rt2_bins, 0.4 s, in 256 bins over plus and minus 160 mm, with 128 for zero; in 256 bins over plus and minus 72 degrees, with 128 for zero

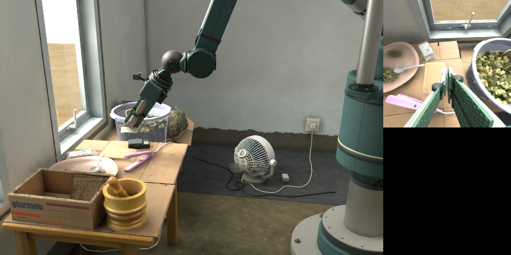R 620 718 120, 44 37 -82, 65 -76 0, 2. Camera -703 1375 642, 76 -55 -35, -58 -81 0

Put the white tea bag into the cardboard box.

0 86 184 143 131 125 133 255
